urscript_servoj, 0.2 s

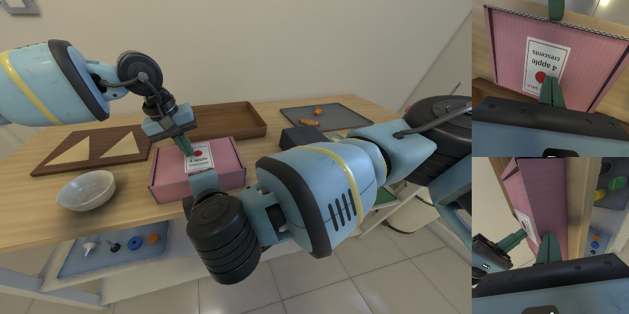R joints 134 8 -101 124 -145 84 11, 473 88 61, 77 34 -55, -49 -23 -84, 0. L joints 141 37 -96 93 -74 79 71, 574 141 89, 9 -23 -97, -26 93 -24, 1. Torso joints 279. Base. Head 1 41. Camera 236 2 367, 75 2 -66, 2 -100 0
servoj([2.3397, 0.1347, -1.7552, 2.1666, -2.5324, 1.4676, 0.1899]) # right
rq_move(254) # right
servoj([2.4616, 0.6373, -1.6813, 1.6199, -1.2850, 1.3778, 1.2479]) # left
rq_move(253) # left
set_torso([0.279])
set_base([0.000, 0.000, 0.0000])
set_head([0.0225, 0.7214])

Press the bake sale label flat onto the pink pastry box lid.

servoj([2.3377, 0.1345, -1.7572, 2.1599, -2.5358, 1.4619, 0.1871]) # right
rq_move(242) # right
servoj([2.4575, 0.6620, -1.6777, 1.7272, -1.2915, 1.3632, 1.3284]) # left
rq_move(243) # left
